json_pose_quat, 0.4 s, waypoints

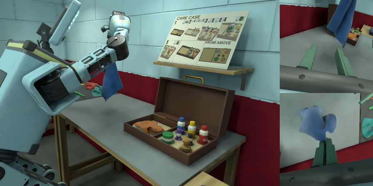R 528 -36 405, 1 25 -97, -1 97 25, 2. L 459 191 206, 45 -88 -14, -89 -45 -1, 41. Base. Camera -246 -1086 477, 67 70 -25, 72 -69 3
{"right": {"position": [0.528, -0.036, 0.405], "rotation": [0.008, -0.005, 0.992, 0.126], "gripper": 0.002}, "left": {"position": [0.459, 0.191, 0.206], "rotation": [0.339, 0.640, -0.398, 0.563], "gripper": 0.041}, "base": [0.000, 0.000, 0.000]}

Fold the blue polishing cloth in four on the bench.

{"right": {"position": [0.528, -0.036, 0.404], "rotation": [0.008, -0.006, 0.992, 0.126]}}
